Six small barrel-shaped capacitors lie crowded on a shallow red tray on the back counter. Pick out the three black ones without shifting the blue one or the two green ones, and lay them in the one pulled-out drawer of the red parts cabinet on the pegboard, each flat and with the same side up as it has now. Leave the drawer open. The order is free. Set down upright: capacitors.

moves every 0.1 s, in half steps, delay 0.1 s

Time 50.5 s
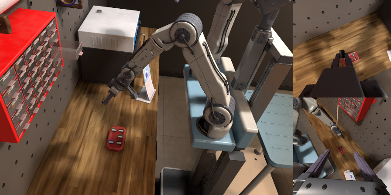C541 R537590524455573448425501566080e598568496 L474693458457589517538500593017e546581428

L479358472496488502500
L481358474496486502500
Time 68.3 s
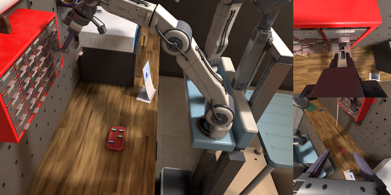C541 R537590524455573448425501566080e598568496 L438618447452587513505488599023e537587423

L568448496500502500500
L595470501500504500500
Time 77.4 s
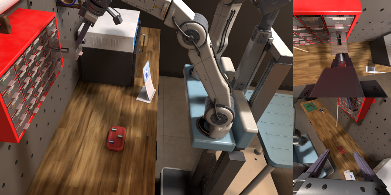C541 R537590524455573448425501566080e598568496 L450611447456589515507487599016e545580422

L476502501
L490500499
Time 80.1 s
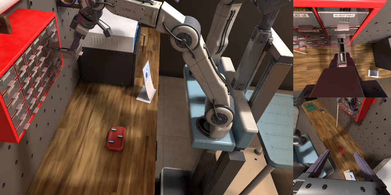C541 R537590524455573448425501566080e598568496 L444623447455588515506487599024e542582422

L503476496500500498500
L505458493
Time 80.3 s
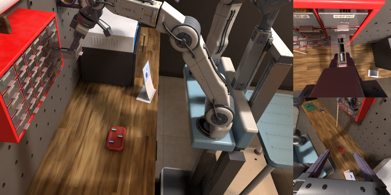C541 R537590524455573448425501566080e598568496 L444622447455588515506487599024e542582422

L513442490498500498500
L527426491496500500500
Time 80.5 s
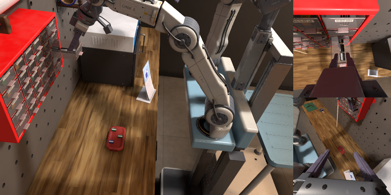C541 R537590524455573448425501566080e598568496 L444618446455588515506487599024e542583422

L545416490490500501500
L566412492484500500500
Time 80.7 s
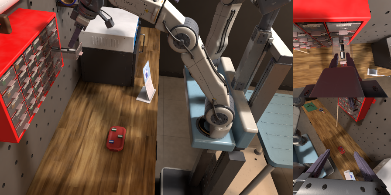C541 R537590524455573448425501566080e598568496 L446612445455588513506488599024e541583422

L576418493480500500500
L576428493482500500500
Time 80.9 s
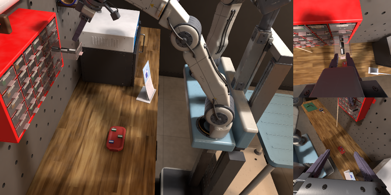C541 R537590524455573448425501566080e598568496 L452605445455589509506493600024e543582422

L564442494
L548456496492500499500
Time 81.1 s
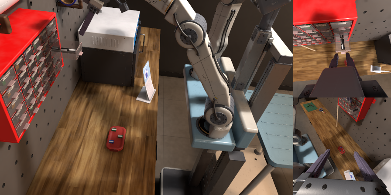C541 R537590524455573448425501566080e598568496 L458599444455589505506498600024e547580423

L532470498
L518484500498500500500
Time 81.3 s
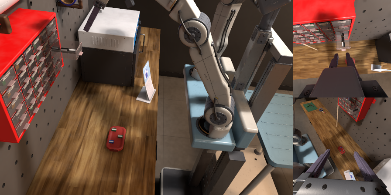C541 R537590524455573448425501566080e598568496 L462596444455589503506500600024e549578423

hold
hold
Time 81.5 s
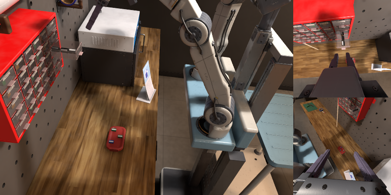C541 R537590524455573448425501566080e598568496 L463594444455589503506500600024e550578424

hold
hold
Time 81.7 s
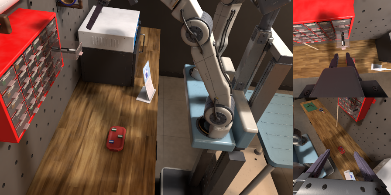C541 R537590524455573448425501566080e598568496 L463594444454589503506500600024e551577423

hold
hold
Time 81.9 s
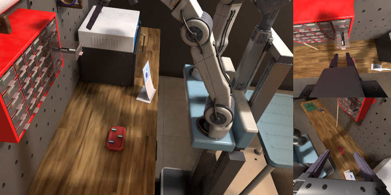C541 R537590524455573448425501566080e598568496 L463594444454589503506500600024e551577423

hold
hold
